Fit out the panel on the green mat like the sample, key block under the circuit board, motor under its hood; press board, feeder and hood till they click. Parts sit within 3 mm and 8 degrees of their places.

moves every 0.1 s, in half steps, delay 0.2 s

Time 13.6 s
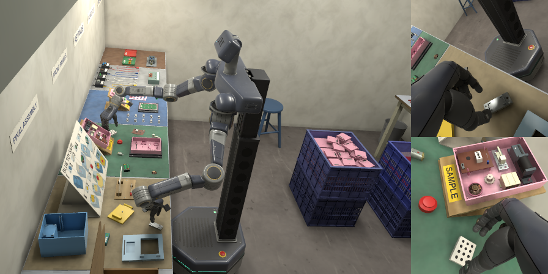C532 R390801727500600500444500417057t515490624i521562626m504562626r490540566l479538562e478741749 L479800547500600500462500408020t514478624i515429626m506456574r490460566l478461560e535734547

hold
hold
hold
hold
R502498502
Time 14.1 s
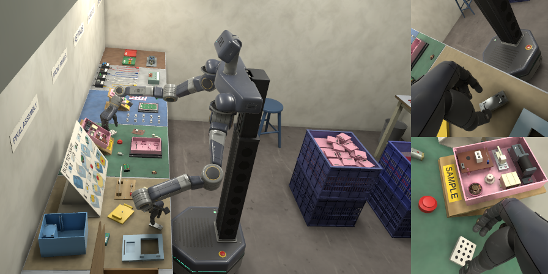C532 R390801727500600500444500417057t515490624i521562626m504562626r490540566l479538562e478741749 L479802547500600500461500408020t514478624i515429626m506456574r490460566l478461560e534735548

L500498502
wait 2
L502500502
hold
R504488502 L502490502
R510466503 L502468502
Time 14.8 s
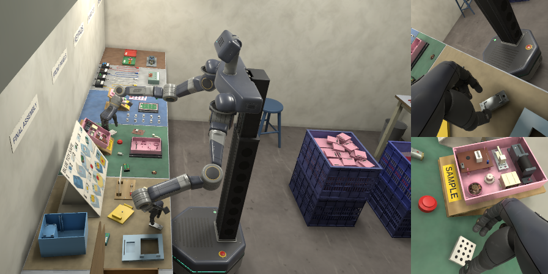C532 R390801727500600500444500417057t515490624i521562626m504562626r490540566l479538562e478741749 L479802547500600500461500408020t514478624i515429626m506456574r490460566l478461560e534735548

R524442504 L502454500
R544422506 L504450500e505476488
R556416505 L504454500e503468486
R556424505 L502468502e499472488
